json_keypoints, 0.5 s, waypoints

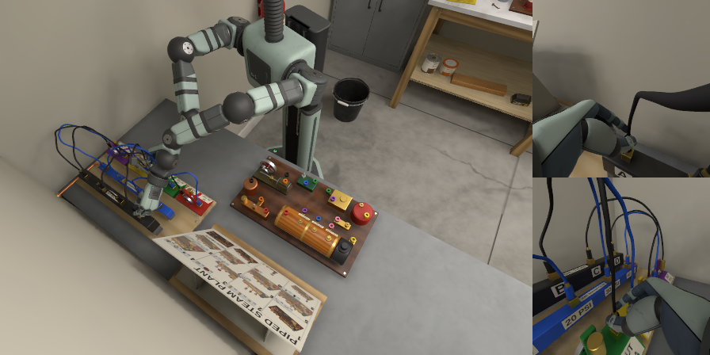R 652 -22 92, 66 42 -62, 55 -84 1, 5, tips 12 26 105, 13 51 106, 5 37 62, -8 34 55. L 767 151 170, 68 -34 -65, -45 -89 0, 2, tips 13 -28 105, 13 -50 106, 5 -36 62, -8 -34 56. Base. Camera 643 740 994, -29 -43 -86, -78 62 -5
{"right": {"points": [573.3, -72.9, 166.2, 645.5, -11.6, 91.5, 659.1, -32.6, 91.6], "thumb": [12.3, 26.2, 104.6], "index": [13.0, 50.8, 105.6], "middle": [5.5, 36.9, 61.9], "ring": [-8.4, 33.8, 55.5]}, "left": {"points": [686.0, 192.2, 248.5, 762.2, 141.2, 170.2, 772.2, 161.2, 170.1], "thumb": [13.2, -27.9, 104.6], "index": [13.4, -49.6, 105.9], "middle": [5.1, -36.1, 62.3], "ring": [-8.3, -34.0, 55.5]}, "base": [0.0, 0.0, 0.000]}

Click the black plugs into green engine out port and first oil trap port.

{"right": {"points": [573.1, -72.2, 162.2, 646.8, -13.1, 87.5, 657.7, -29.8, 87.7], "thumb": [13.0, 36.6, 103.0], "index": [14.6, 40.1, 103.8], "middle": [5.3, 36.8, 62.1], "ring": [-8.4, 33.8, 55.6]}, "left": {"points": [686.3, 191.1, 242.6, 762.9, 141.1, 164.3, 772.0, 159.2, 164.2], "thumb": [13.7, -42.4, 100.7], "index": [15.9, -32.2, 100.8], "middle": [5.0, -36.1, 60.3], "ring": [-8.3, -34.0, 53.5]}}
